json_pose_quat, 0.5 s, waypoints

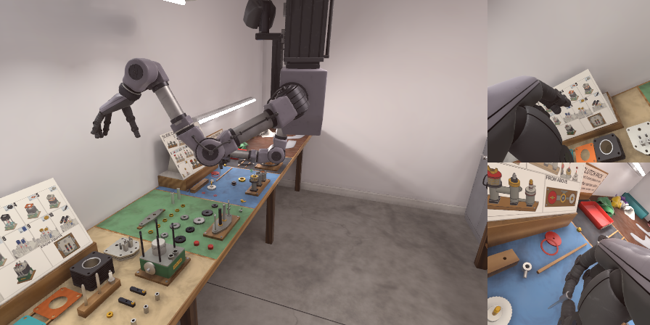R 427 -373 947, 0 1 -100, 14 -99 -1, 0, tips 15 35 108, 21 53 110, 5 44 69, -11 41 61, -27 39 56. L 593 425 1370, 0 0 -100, -100 0 0, 96, tips 15 12 123, 26 -105 124, 5 -106 125, -16 -106 122, -40 -102 103. Base. Camera 76 1305 1618, 12 -93 -35, -99 -13 0
{"right": {"position": [0.427, -0.373, 0.947], "rotation": [0.004, -0.998, -0.070, 0.001], "gripper": 0.000, "thumb": [0.015, 0.035, 0.108], "index": [0.021, 0.053, 0.110], "middle": [0.005, 0.044, 0.069], "ring": [-0.011, 0.041, 0.061], "little": [-0.027, 0.039, 0.056]}, "left": {"position": [0.593, 0.425, 1.370], "rotation": [0.001, 0.707, -0.707, 0.000], "gripper": 0.096, "thumb": [0.015, 0.012, 0.123], "index": [0.026, -0.105, 0.124], "middle": [0.005, -0.106, 0.125], "ring": [-0.016, -0.106, 0.122], "little": [-0.040, -0.102, 0.103]}, "base": [0.000, 0.000, 0.000]}

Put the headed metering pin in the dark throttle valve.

{"right": {"position": [0.220, -0.396, 0.965], "rotation": [0.013, -0.999, 0.027, 0.013], "thumb": [0.016, 0.037, 0.107], "index": [0.021, 0.051, 0.109]}, "left": {"position": [0.593, 0.424, 1.370], "rotation": [0.000, 0.707, -0.707, 0.000]}}
